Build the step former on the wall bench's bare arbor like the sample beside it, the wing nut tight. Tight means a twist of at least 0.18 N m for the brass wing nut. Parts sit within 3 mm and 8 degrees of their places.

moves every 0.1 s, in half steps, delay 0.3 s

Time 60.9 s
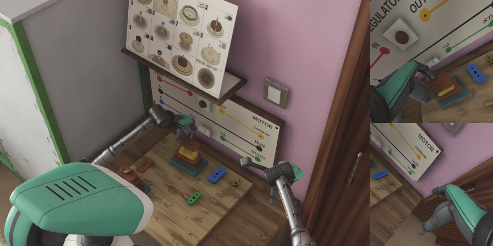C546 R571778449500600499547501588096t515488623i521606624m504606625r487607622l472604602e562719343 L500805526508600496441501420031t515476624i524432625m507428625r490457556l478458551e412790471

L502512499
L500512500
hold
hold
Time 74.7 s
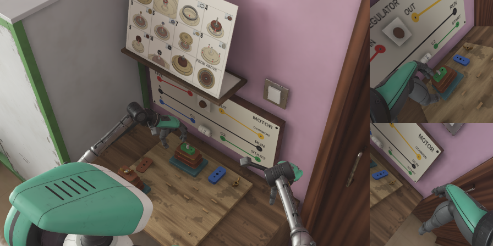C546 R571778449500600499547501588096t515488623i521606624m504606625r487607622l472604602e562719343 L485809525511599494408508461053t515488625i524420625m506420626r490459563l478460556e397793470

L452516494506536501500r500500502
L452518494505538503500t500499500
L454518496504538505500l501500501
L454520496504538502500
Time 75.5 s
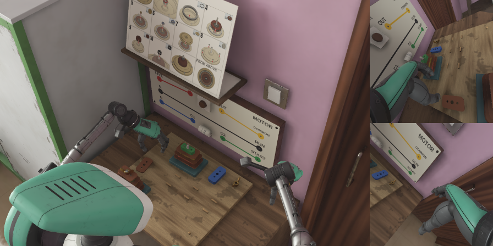C546 R571778449500600499547501588096t515488623i521606624m504606625r487607622l472604602e562719343 L466817524506600497401507512052t515487625i524420625m507419625r490459566l479460559e388792470

L478544497502536503500
L482544499504534505500
L489538499502528503500
L494530499501520502500
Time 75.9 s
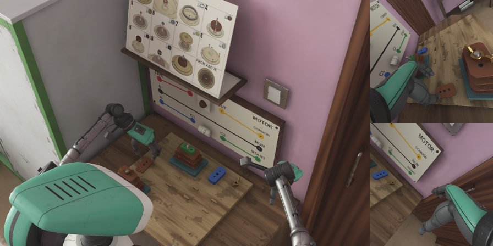C546 R571778449500600499547501588096t515488623i521606624m504606625r487607622l472604602e562719343 L460824523503600499408504538052t515487625i524420625m507419626r490459566l479461560e389792470

L497518500501510502500
hold
hold
hold
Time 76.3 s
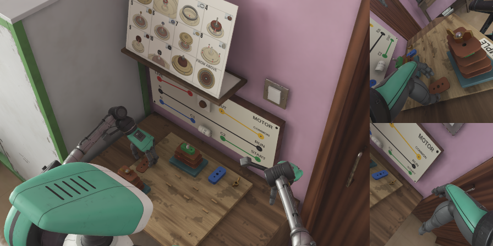C546 R571778449500600499547501588096t515488623i521606624m504606625r487607622l472604602e562719343 L458831523502600500415501552052t515487625i524420625m507419625r490459566l479461560e391791471

L499510498t500495500i500505500m500505500
L498522497
L498526497t500495500i500505500m500505500
L499518498t500496500i500505500m500505500
L500508500t500496500i500505500m500505500
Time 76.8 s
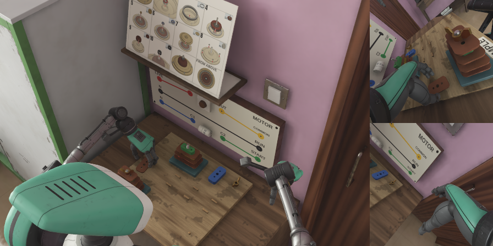C546 R571778449500600499547501588096t515488623i521606624m504606625r487607622l472604602e562719343 L458833523501600500415501552048t515485625i524422625m507422626r490459566l479461560e391792471

Lt500496500i500505500m500505500
Lt500496500i500505500m500505500
Lt499500500i500505500m500506500
Lt500496499i500501500m500502499
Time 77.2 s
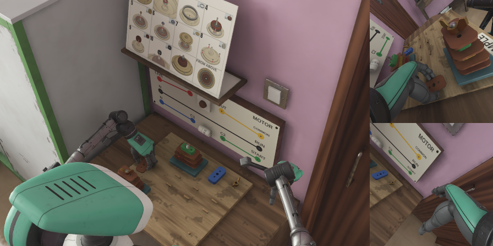C546 R571778449500600499547501588096t515488623i521606624m504606625r487607622l472604602e562719343 L458836523501600500415501552037t515480625i524428625m506428626r490459566l479461560e391793470

Lt500491498i499501499m500502498r500500497l500500498
Lt501490498l501500497
Lt501490498i499504499m500503499r500500497
L500498500t501493499r500500497l501500497
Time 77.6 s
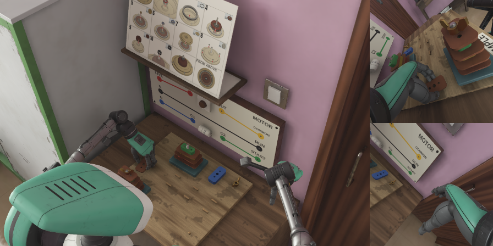C546 R571778449500600499547501588096t515488623i521606624m504606625r487607622l472604602e562719343 L458836523501600500415501552034t515481625i524431626m507431626r490459566l479461560e391793470

Lm500503500r500500497
L500500500t500496500m500503500l500500498
Lr500500497l500499498
L500500500l500499498
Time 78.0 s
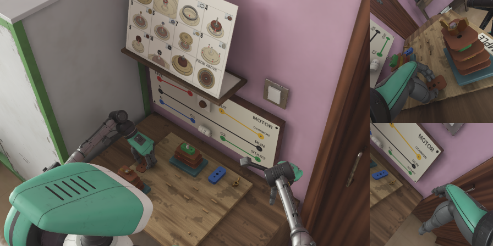C546 R571778449500600499547501588096t515488623i521606624m504606625r487607622l472604602e562719343 L458835523501600500415501552026t516474623i523433625m507432625r490460562l479461556e391792470

Lr500499497l500499498
L500498500t500496499l500499498
Lr500499498
L500490500r500499498
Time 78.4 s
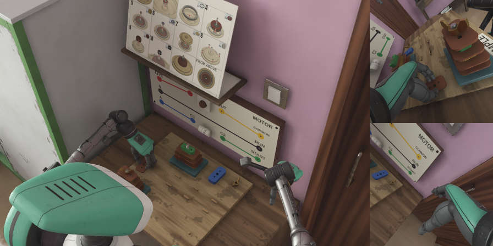C546 R571778449500600499547501588096t515488623i521606624m504606625r487607622l472604602e562719343 L458835523501600500414501552025t516473624i523434625m507432625r490460559l479460553e391792470

L500480500l500499499
L502468499500494500500r499499499
L504462499500488500500r499499499
L510456500499476498500
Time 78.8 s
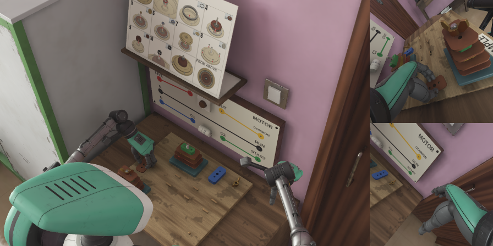C546 R571778449500600499547501588096t515488623i521606624m504606625r487607622l472604602e562719343 L458833523501600500414501552025t516473624i523434625m507432625r490458556l478459551e391792470

L517454502499468498500e482494499
L524456502500464500500r500499500e484496500
L528458503500462500500
L534462501500462500500
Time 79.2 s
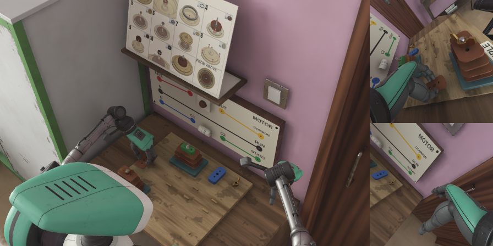C546 R571778449500600499547501588096t515488623i521606624m504606625r487607622l472604602e562719343 L460825523502600500407502538025t516473624i523434625m507432625r490457556l478458551e388791470

L537462502500462500500
L540464502500462500500
L538466503500462500500
L538466503500462500500
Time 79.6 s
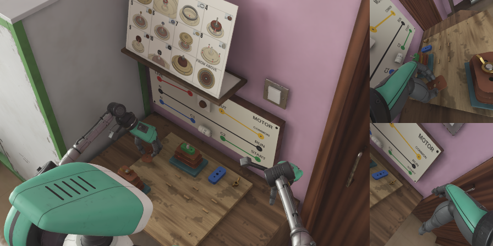C546 R571778449500600499547501588096t515488623i521606624m504606625r487607622l472604602e562719343 L467816523501600500401501511025t516473624i523434624m507432625r490457556l478458551e388791470

L540466502502462499500
L540466502502462499500
L540468502500462500500
L541470504500462500500
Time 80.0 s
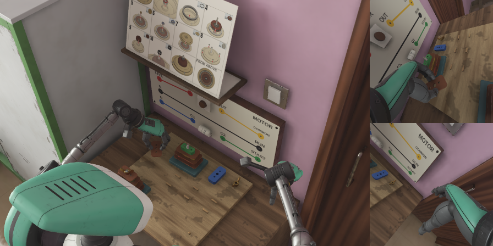C546 R571778449500600499547501588096t515488623i521606624m504606625r487607622l472604602e562719343 L475809524501600500401501483025t516473624i523434624m507432625r490457556l478458551e390791471

L544476501500464500500
L547480501500464500500
L550484502500462500500
L551490503502462499500
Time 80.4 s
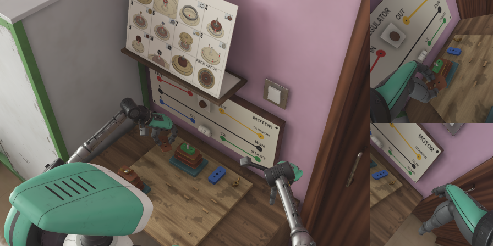C546 R571778449500600499547501588096t515488623i521606624m504606625r487607622l472604602e562719343 L482804524501600500408501460025t516473624i523434624m507432625r490457556l478458551e397789473

L550496502502462499500
L550498502500462500500
L547504501501464502500
L535514503501474502500
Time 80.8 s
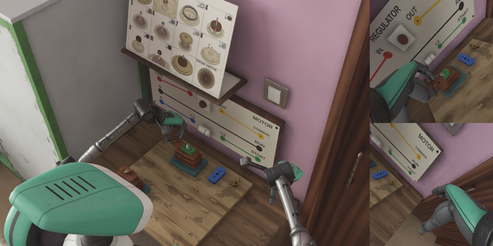C546 R571778449500600499547501588096t515488623i521606624m504606625r487607622l472604602e562719343 L494801525502600500425501434025t516473624i523434624m507432625r490457556l478458551e406788473

L521522501500484500500
L508516501
hold
hold
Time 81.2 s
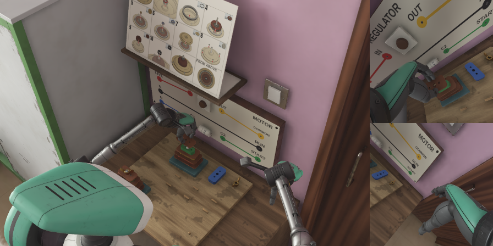C546 R571778449500600499547501588096t515488623i521606624m504606625r487607622l472604602e562719343 L502804525501600499439500420025t516473624i523434624m507432625r490457556l478458551e415788472

hold
L498502497501500494500
L495506497499498493500
L495510497
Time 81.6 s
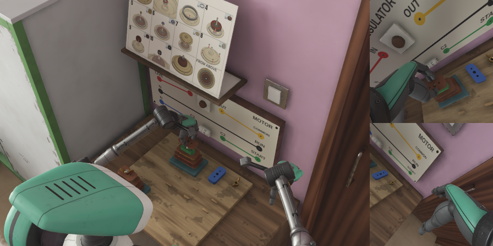C546 R571778449500600499547501588096t515488623i521606624m504606625r487607622l472604602e562719343 L502805525501600500440501420025t516473624i523434624m507432625r490457556l478458551e415788472

L499510498500500497500
L500510500
L500510500
L500506500
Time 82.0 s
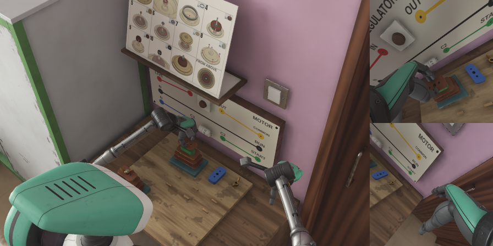C546 R571778449500600499547501588096t515488623i521606624m504606625r487607622l472604602e562719343 L501806525505600500441502420025t516473624i523434624m507432625r490457556l478458551e413790471

hold
hold
hold
hold
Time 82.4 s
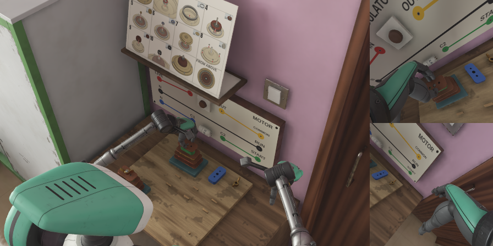C546 R571778449500600499547501588096t515488623i521606624m504606625r487607622l472604602e562719343 L501808525505600500441503420025t516473624i523434624m507432625r490457556l478458551e412791471

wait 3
L499506498
L499516498
L500518500
L500514500
L500508500
hold
hold
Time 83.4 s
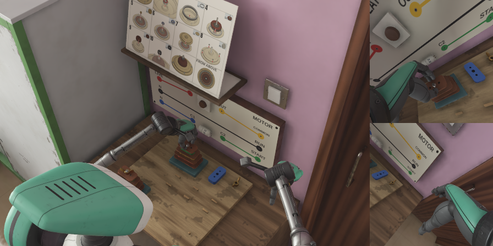C546 R571778449500600499547501588096t515488623i521606624m504606625r487607622l472604602e562719343 L501811525505600500441503420025t516473624i523434624m507432625r490457556l478458551e412792470

hold
L500498500t500498499i500499500m499502499
L502492499t500505501i501493501m500496500r500500503l500501501
L505478496t499512501i501487501m500489500r500504506l500501504
L509466493500502500500t499515501i501486501m500487500r500502505l501502505
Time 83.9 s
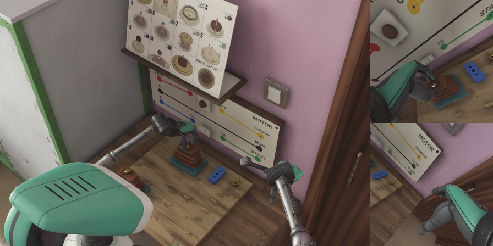C546 R571778449500600499547501588096t515488623i521606624m504606625r487607622l472604602e562719343 L501811525505600500441503420025t516473624i523434624m507432625r490457556l478458551e412792470

L519472485503514498500t500511500i500491500
L530488479508526497500r500500502e501494504
L533506477508534497500r500500502l500500502
L533512477509536495500r500500502
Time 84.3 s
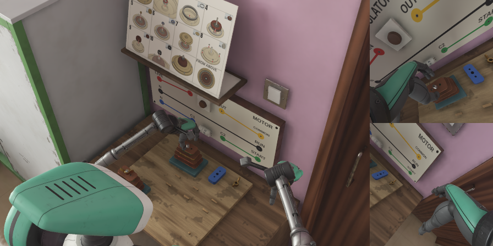C546 R571778449500600499547501588096t515488623i521606624m504606625r487607622l472604602e562719343 L504806523506600500438504422051t515486625i524420626m506420625r490459562l478460556e413791471

L533516477509536495500r500500502l500500502
L533514477510534497500r500500502l500500502
L534514478510534497500r500500502
L534516478510534497500l501500501
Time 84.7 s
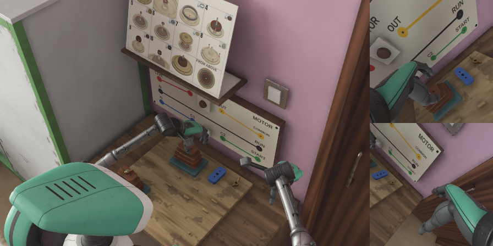C546 R571778449500600499547501588096t515488623i521606624m504606625r487607622l472604602e562719343 L512809518509599506418511443054t515488624i524419625m506419625r490459564l478460558e413791470

L533516477512534499500
L531514478512532499500
L526510482509526498500
L519506488506520498500
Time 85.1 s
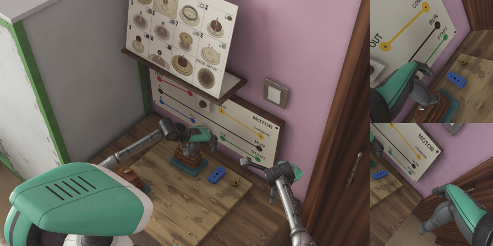C546 R571778449500600499547501588096t515488623i521606624m504606625r487607622l472604602e562719343 L518812514512599511408515463054t515488624i524419625m506419625r490459566l479460559e415792470

L508504494503510500500
hold
L500498500500500500500
L500498500
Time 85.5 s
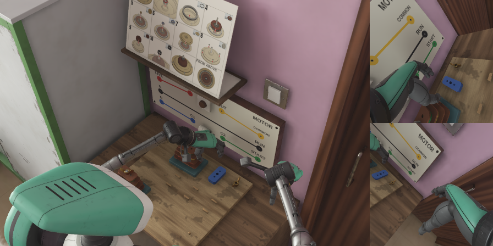C546 R571778449500600499547501588096t515488623i521606624m504606625r487607622l472604602e562719343 L522813512514598514404517478054t515488624i524419625m506419625r490459566l479460559e417792469

hold
Lt500502501i499496501m500505498
Lt500510501i497488501m499518489
Lt500518500i495481500m499531472
Lt500520498i494481498m500531461
Lt500515498i494488497m502519462
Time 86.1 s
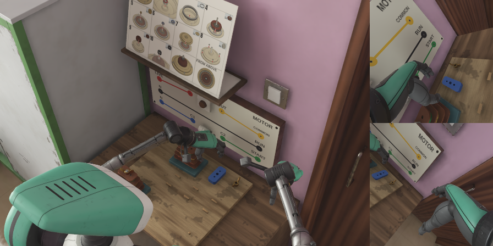C546 R571778449500600499547501588096t515488623i521606624m504606625r487607622l472604602e562719343 L522813512514598514404517478055t515489625i523416626m506422624r490459566l479460559e417792469

Lm501507477
Lm500501491
Lm500500497
hold
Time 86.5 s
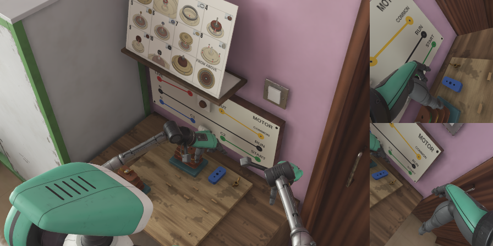C546 R571778449500600499547501588096t515488623i521606624m504606625r487607622l472604602e562719343 L522813512514598514404517478069t515510623i516396625m506456580r490459566l479460559e417792469

Lt500497501i500501500
L505502496502504499500t500489501i500506501
L511504491504512499500t500484501i500511500
L519510485508520501500t500486500i500509499
L526512482511528501500t500489500i500505499
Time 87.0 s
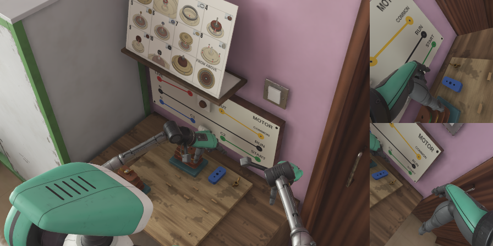C546 R571778449500600499547501588096t515488623i521606624m504606625r487607622l472604602e562719343 L523813512515598514404518479065t515509624i515401626m506456575r490459566l479460559e417792469

L533514477511532501500t500488500i500507499
L534516478512534503500t500485500i500511500
L534516478514534502500i500512500
L534516478514534502500t500497500i500511500
